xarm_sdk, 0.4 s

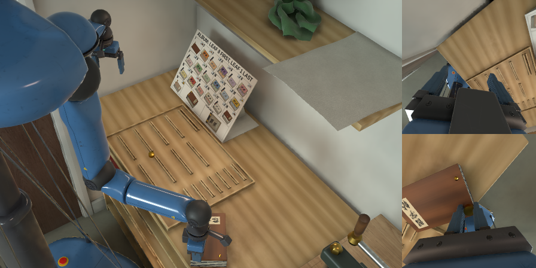R 100 -533 868, 0 0 -100, -96 -28 0, 23. L 596 125 1026, 0 0 -100, 26 -96 0, 94. Base. Camera -533 -852 2136, 63 31 -72, 45 -89 1
right.set_servo_cartesian([100.3, -532.8, 868.0, -179.9, 0.1, -73.6])
right.set_gripper_position(207)
left.set_servo_cartesian([596.1, 125.2, 1025.6, 179.9, -0.1, 15.3])
left.set_gripper_position(850)
base.move(0.0, 0.0, 0.0)

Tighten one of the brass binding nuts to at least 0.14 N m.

right.set_servo_cartesian([100.6, -532.8, 867.9, -179.9, 0.1, -73.5])
right.set_gripper_position(343)
left.set_servo_cartesian([596.2, 125.0, 1025.5, 179.9, -0.1, 15.3])
base.move(0.0, 0.1, 0.0)
